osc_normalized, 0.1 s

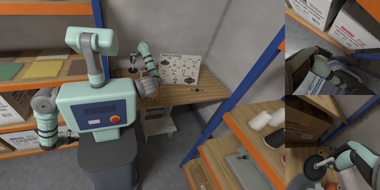R 569 -251 1023, 0 0 -100, 79 61 0, 3, tips 11 30 104, 22 46 106, 6 45 105. L 195 261 505, 6 -90 -43, -42 -42 81, 81, tips 13 10 103, 18 -89 104, 3 -89 105. Base. Camera -460 -79 1657, 68 -19 -70, -21 -98 6

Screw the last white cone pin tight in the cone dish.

[0.000, 0.000, 0.000, 0.000, 0.001, -0.330, 1.00, 0.007, 0.005, -0.001, 0.000, 0.000, 0.000, 0.000, 0.000, 0.000, 0.000, 0.000, 0.000, 0.000, 0.000, 0.000, -1.00, 0.000, 0.000, 0.000, 0.000, 0.000, 0.000, 0.000, 0.000, 0.000, 0.000, 0.000, 0.000]
